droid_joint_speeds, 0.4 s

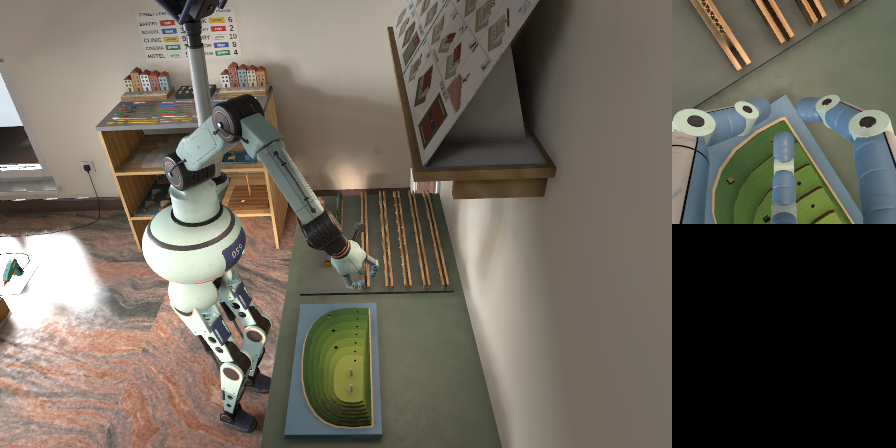R joints 26 42 87 42 51 -9, 578 -147 972, 28 41 -87, 72 -69 -10, 25, tips 0 -20 147, 17 10 147, -18 10 146. Torso joints 320. Base. Camera 879 -1191 1909, -27 77 -57, 95 30 -6

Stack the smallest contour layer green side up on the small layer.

[-0.28, -0.13, 0.19, -0.30, -0.24, -0.24, 0.82, 0.000, 0.000, 0.000, 0.000, 0.000, 0.000, 0.000, 0.000, 0.000, 0.000, 0.000, 0.000, 0.000]
